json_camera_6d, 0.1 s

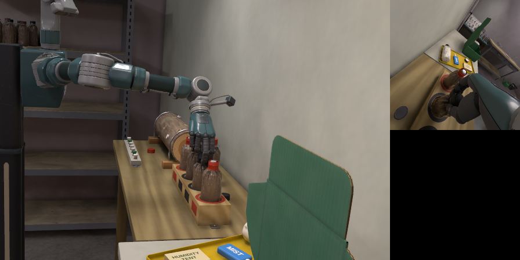R 30 88 1311, -7 98 19, 16 20 -97, 19, tips 18 28 124, 23 59 124, 6 64 123, -10 43 56, -22 41 51. Base. Camera 489, 7 -98 -20
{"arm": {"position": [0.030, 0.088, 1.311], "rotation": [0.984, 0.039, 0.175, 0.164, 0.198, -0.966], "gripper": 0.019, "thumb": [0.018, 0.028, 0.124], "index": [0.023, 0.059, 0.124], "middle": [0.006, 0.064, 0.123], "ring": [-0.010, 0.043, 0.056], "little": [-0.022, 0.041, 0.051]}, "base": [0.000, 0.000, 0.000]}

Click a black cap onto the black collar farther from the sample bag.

{"arm": {"position": [0.030, 0.087, 1.311], "rotation": [0.984, 0.039, 0.174, 0.163, 0.202, -0.966], "gripper": 0.020, "thumb": [0.018, 0.026, 0.124], "index": [0.023, 0.060, 0.124], "middle": [0.006, 0.065, 0.123], "ring": [-0.010, 0.043, 0.055], "little": [-0.021, 0.041, 0.051]}, "base": [0.000, 0.000, 0.000]}
